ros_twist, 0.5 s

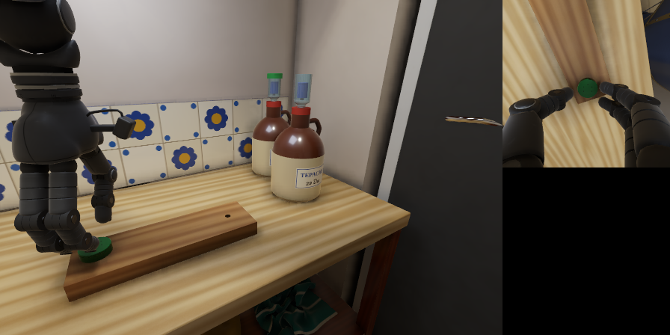R 308 364 77, 0 1 -100, -89 -46 0, 45, tips 0 -34 176, 15 33 178, -15 34 179. Base. Head 23 21. Camera 139 36 277, 86 36 -36, 39 -92 0

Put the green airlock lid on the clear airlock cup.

twist: {linear: {x: 0.001, y: -0.001, z: -0.018}, angular: {x: -0.01, y: 0.00, z: -0.23}}
gripper: {position: 0.046}
thumb: {thumb_x: 0.000, thumb_y: 0.000, thumb_z: 0.000}
index: {index_x: 0.000, index_y: 0.000, index_z: 0.000}
middle: {middle_x: 0.000, middle_y: 0.000, middle_z: 0.000}
cmd_vel: {linear: {x: 0.000, y: 0.000}, angular: {z: 0.000}}
head: {pan: 0.00, tilt: 0.00}
